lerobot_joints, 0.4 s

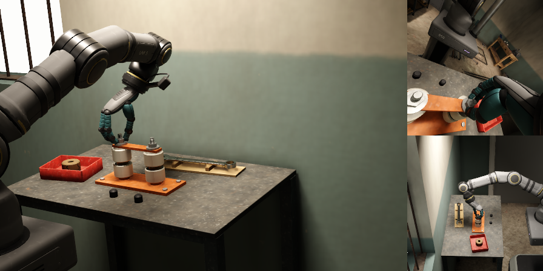R joints 18 58 38 53 -5 103 -131, 505 47 906, 1 0 -100, -81 59 -1, 15, tips 12 26 104, 20 52 105, 5 54 105. Torso joints 493. Base. Camera -609 -860 1319, 82 50 -28, 51 -86 -6
{"j1.pos": 18.1, "j2.pos": 58.0, "j3.pos": 38.4, "j4.pos": 52.5, "j5.pos": -5.3, "j6.pos": 102.8, "j7.pos": -131.2, "grip.pos": 18, "thumb_x.pos": 11.5, "thumb_y.pos": 26.3, "thumb_z.pos": 103.6, "index_x.pos": 19.7, "index_y.pos": 52.4, "index_z.pos": 104.9, "middle_x.pos": 5.4, "middle_y.pos": 54.5, "middle_z.pos": 105.2, "t1.pos": 492.9, "forward.pos": 0.0, "left.pos": 0.0, "turn_left.pos": 0.0}

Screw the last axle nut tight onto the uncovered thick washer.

{"j1.pos": 34.9, "j2.pos": 37.7, "j3.pos": 37.7, "j4.pos": 87.1, "j5.pos": 16.9, "j6.pos": 62.5, "j7.pos": -98.2, "grip.pos": 0, "thumb_x.pos": 14.2, "thumb_y.pos": 39.8, "thumb_z.pos": 99.6, "index_x.pos": 18.7, "index_y.pos": 45.9, "index_z.pos": 102.8, "middle_x.pos": 4.9, "middle_y.pos": 46.8, "middle_z.pos": 102.2, "t1.pos": 492.8, "forward.pos": 0.0, "left.pos": 0.0, "turn_left.pos": 0.0}
